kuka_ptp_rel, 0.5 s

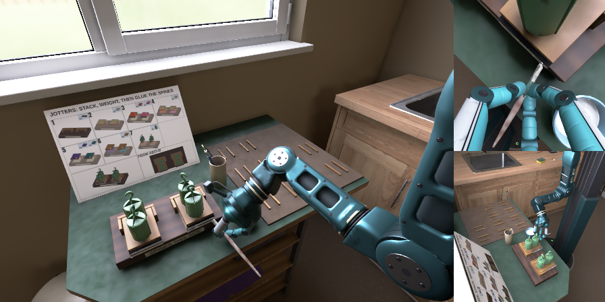R joints -27 -15 110 55 -87 77, 255 233 31, 12 36 -93, 58 -78 -23, 1, tips 0 -14 152, 4 2 152, -6 4 152. Torso joints 742. Base. Camera -103 266 551, 80 -10 -59, -14 -99 -2

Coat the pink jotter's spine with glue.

PTP_REL {A1 -18.72, A2 2.59, A3 -2.15, A4 -3.82, A5 14.67, A6 11.67}
GRIP(10.0)
